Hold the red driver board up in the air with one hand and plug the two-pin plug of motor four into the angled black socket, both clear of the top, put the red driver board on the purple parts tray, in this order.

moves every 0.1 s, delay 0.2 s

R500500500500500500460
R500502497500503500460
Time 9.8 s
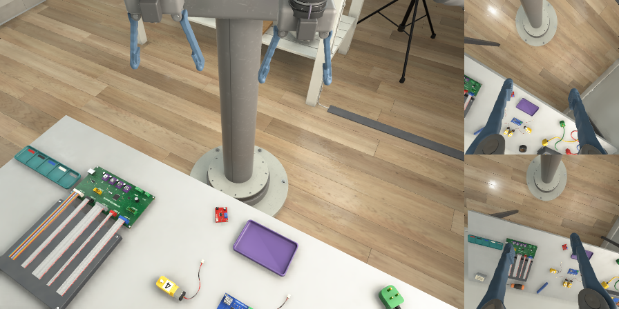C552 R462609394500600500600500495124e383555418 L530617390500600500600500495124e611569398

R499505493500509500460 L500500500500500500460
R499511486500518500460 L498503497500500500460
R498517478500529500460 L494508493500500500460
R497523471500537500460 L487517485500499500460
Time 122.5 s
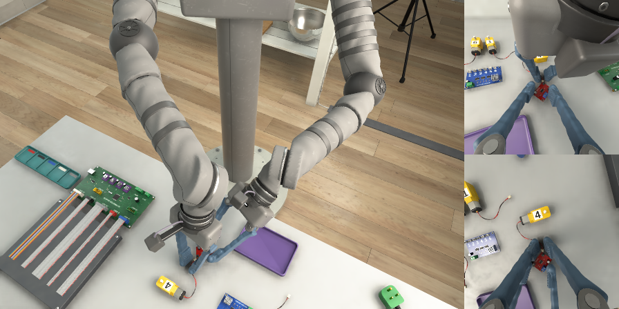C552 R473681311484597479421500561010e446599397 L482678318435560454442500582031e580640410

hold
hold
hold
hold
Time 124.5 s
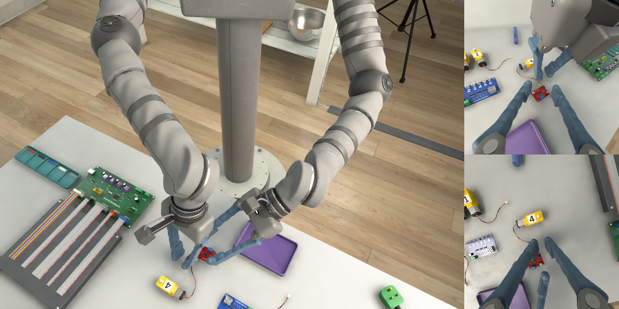C552 R469677313484597479421500561014e437596396 L482674317418552475469499595045e579634405

L498497499498510504500
L499499500499505502500
hold
hold
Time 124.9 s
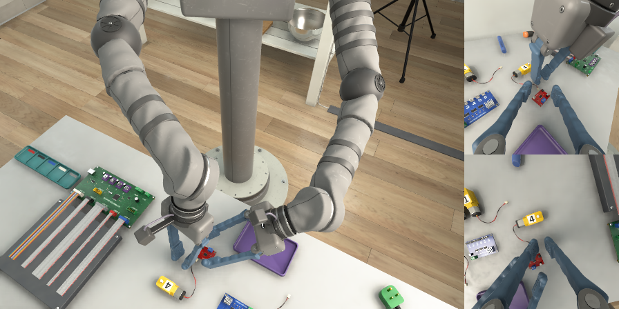C552 R469677313484597479421500561014e437596396 L481673317412546486485500599045e573631400

hold
L500503500500502500500
L501505500500505500500
L501508500500507500500
L502510500500507500500
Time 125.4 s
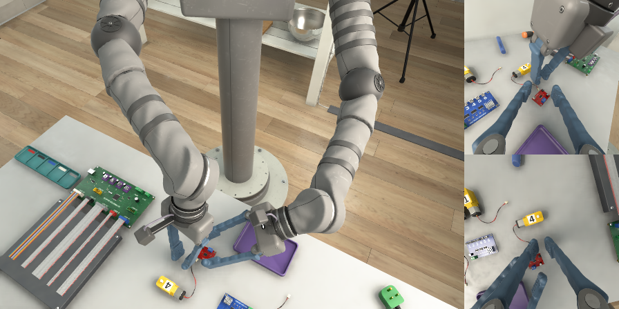C552 R469677313484597479421500561014e437596396 L482673317412546488486500599045e572630400

L501511500
L500511500
L500509500
L500506500
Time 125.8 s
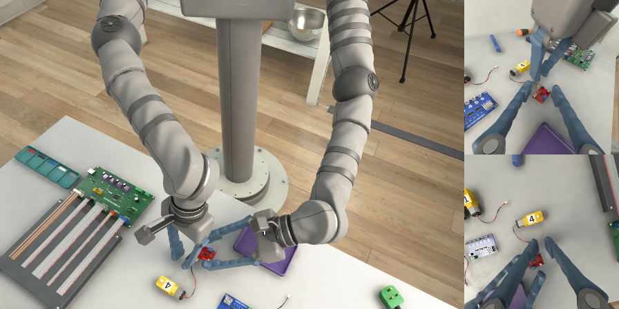C552 R469677313484597479421500561014e437596396 L482677317411545494493500600045e566627397

hold
hold
hold
L501500500500500500492
L501499500
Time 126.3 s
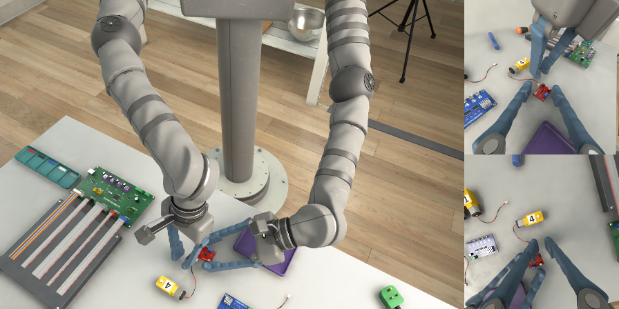C552 R469677313484597479421500561014e437596396 L482678317411545494493500600045e565627397

hold
hold
hold
hold
hold
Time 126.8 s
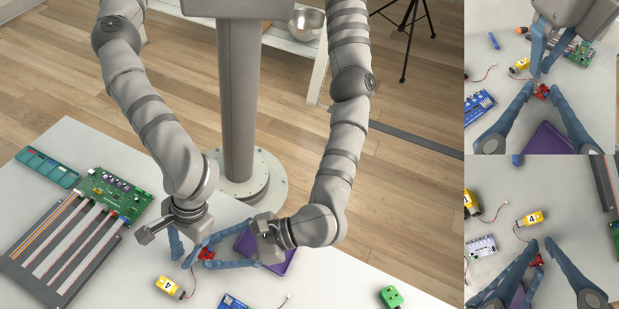C552 R469677313484597479421500561014e437596396 L482678317411545494493500600037e566627397

hold
L499499500
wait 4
L500500500500500500463
hold
hold
hold
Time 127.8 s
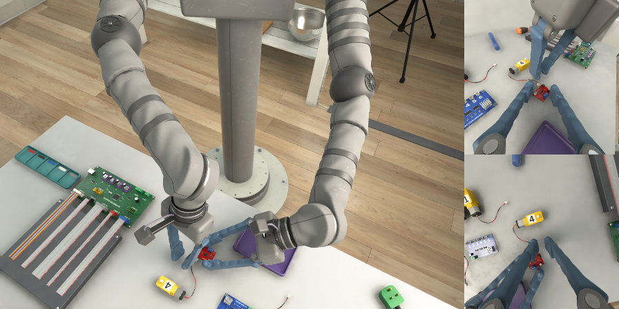C552 R469677313484597479421500561014e437596396 L482678317411545494493500600037e566627397

hold
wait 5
L500498500
R500500500500500500496 L501496501500498500500
R502501499500502500500 L502496501500493499500
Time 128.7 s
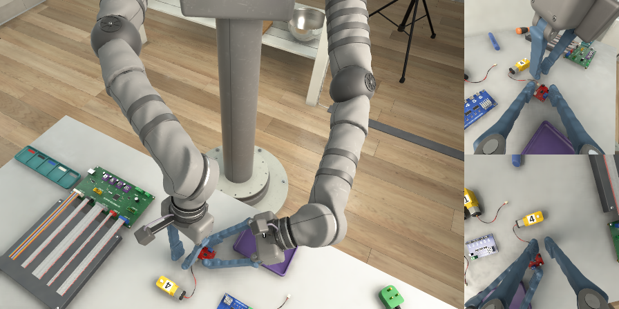C552 R469677313484597479421500561014e437596396 L482678317411545494493500600031e566627397

R505502499500504500500 L504497502500486499500
R509504498500507500500 L505499502500479500500
R510505497500509500500 L505499503500475501500e537533535
R509505497500509500500 L504498503500477502500
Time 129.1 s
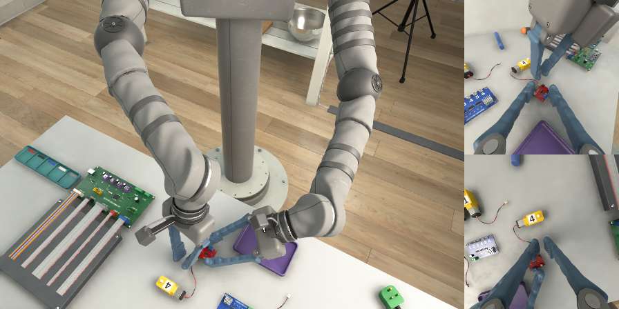C552 R470677313484597480423500564010e441596396 L483677317413547483480500598031e575633403

R508504498500508500500 L503498502500481502500
R505503499
L500500501
hold
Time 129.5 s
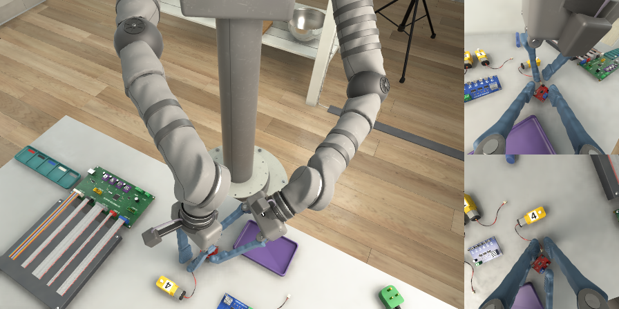C552 R473679312482597482430500571010e450598397 L484676318419545463458500591031e583641411

hold
hold
L499500499
L498500498
L497500497
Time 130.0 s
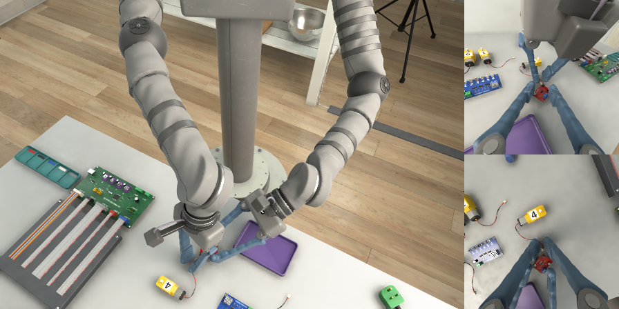C552 R473679312482597482430500571010e450598397 L484676318419545462457499590031e583641412

L497501497
L498502498
L499502499
L500502500499499500500
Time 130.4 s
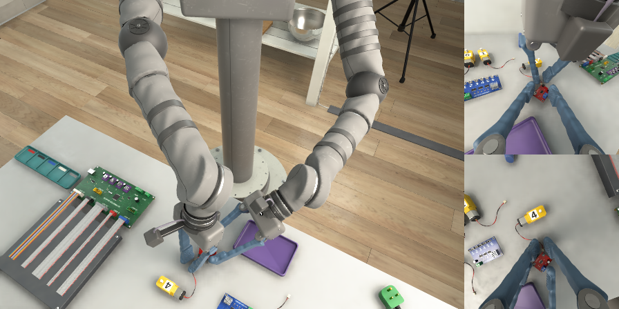C552 R473679312482597482430500571010e450598397 L483676317419545462457499590031e582641411

L500502500
L500502500
hold
hold
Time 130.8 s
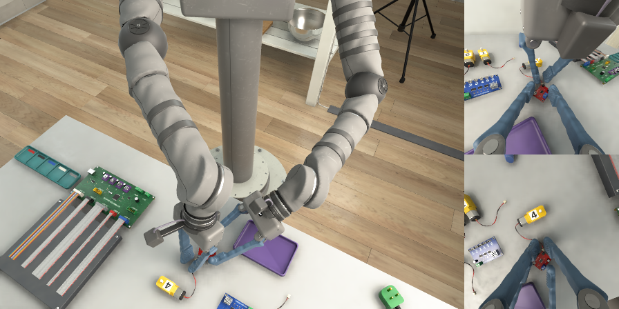C552 R473679312482597482430500571010e450598397 L483677317420545461457500590031e581641411

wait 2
R500501500500499500500 L500501500
R500502501500498500500
R500504501
R500504501500498500500
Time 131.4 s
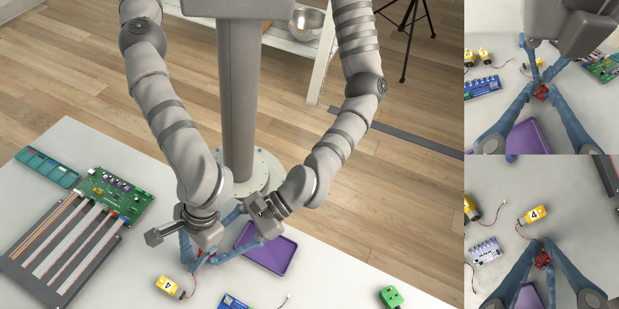C552 R473679312482597482429500571010e450598397 L483677317419545461457500590031e581641411

R501504500
R501503500
R500503500
hold
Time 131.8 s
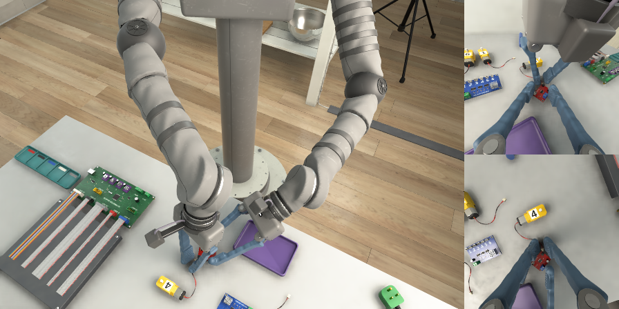C552 R473681312482597481428500570010e450598397 L483677317419545461457500590031e581641411

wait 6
R501502500500500500495
R501502500500500500495
R501502500500500500495
hold
hold
hold
hold
